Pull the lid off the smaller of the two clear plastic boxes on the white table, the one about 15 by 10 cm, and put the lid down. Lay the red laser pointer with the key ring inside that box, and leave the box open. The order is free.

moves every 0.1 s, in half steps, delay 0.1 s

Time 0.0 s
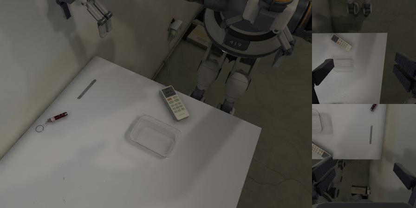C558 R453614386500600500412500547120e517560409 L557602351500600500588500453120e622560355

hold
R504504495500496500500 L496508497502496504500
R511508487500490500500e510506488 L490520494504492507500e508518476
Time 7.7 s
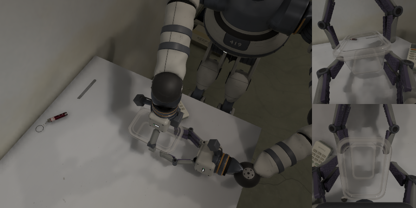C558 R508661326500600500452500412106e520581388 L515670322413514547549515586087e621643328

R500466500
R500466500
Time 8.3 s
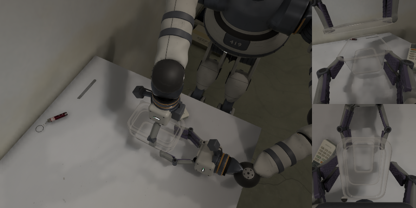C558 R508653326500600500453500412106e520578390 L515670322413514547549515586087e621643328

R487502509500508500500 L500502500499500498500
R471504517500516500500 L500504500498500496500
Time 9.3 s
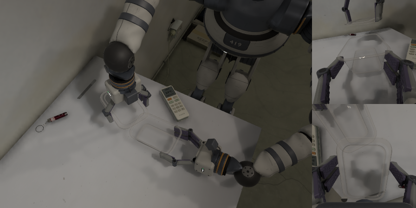C558 R479658344500600500415500447106e508572399 L515673321414521546550515585087e621641327

R433546539501548502500e473522496 L500508500498500496500
R453566527501548502500e482532482 L500508500
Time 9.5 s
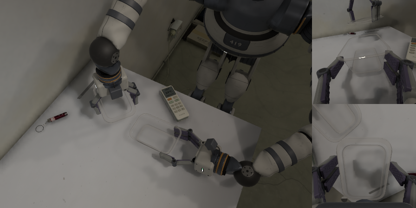C558 R470661350500600500407500463106e503573401 L515674321414522546550515585087e620640327

R473576514501544502500e487538475 L500508500499502498500
R490572503500534500500e494536476 L500504500
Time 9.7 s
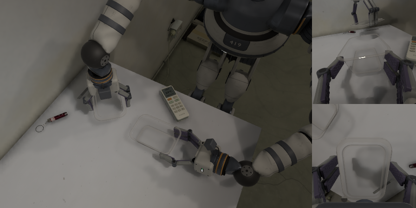C558 R464668353500600500402500481106e501577399 L515675321414524546550515585087e620641327

R500558500500522500500e496530479 L500506500
R502540499499512503500 L500506500
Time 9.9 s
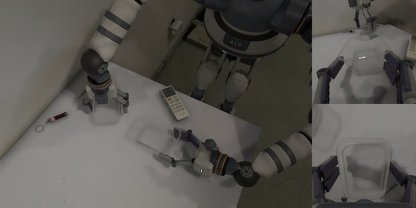C558 R463676354501600500400501495106e500581396 L515675321415524547551515585087e620641327

R502528499 L500504500
R502522499500500500514 L500508500500500500533
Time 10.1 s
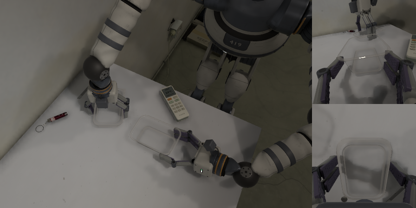C558 R463680354500600500400500500106e500583395 L515676321415524547551515585087e619641327

R502512499
hold
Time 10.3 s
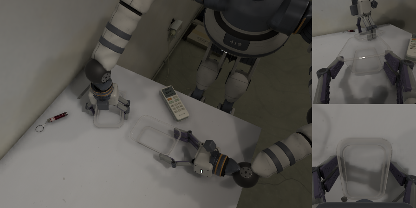C558 R463683354500600500400500500106e499585394 L515677321415524547551515585087e619641327

hold
hold
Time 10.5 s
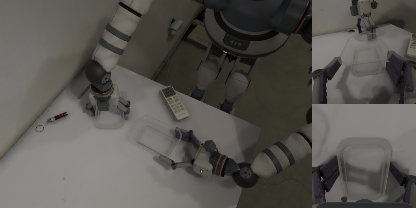C558 R463684354500600500400500500106e499585394 L515677321415524547551515585106e619641327

hold
hold
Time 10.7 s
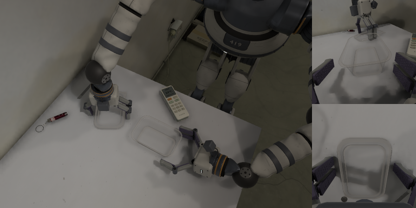C558 R463684354500600500400500500120e499585394 L515677321415524547551515585120e619641327

hold
R500484500 L509494495
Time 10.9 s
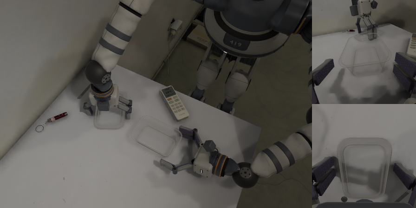C558 R463684354500600500400500500120e499585394 L515677321415524547551515585120e619641327

R498464501 L521488489
R496438500500504500500 L536478482
